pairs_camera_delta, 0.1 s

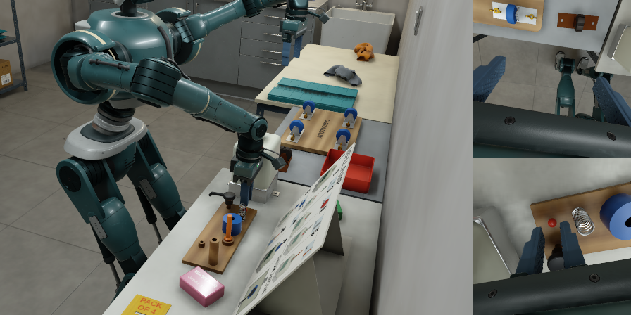R 25 108 1219, -6 89 45, -31 41 -85, 21. L 173 -317 1456, -7 89 46, -40 40 -83, 110. Base. Camera 707, 7 -89 -46

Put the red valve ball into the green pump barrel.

R: position x=-2 y=+20 z=+11 | L: position x=+0 y=+0 z=+0
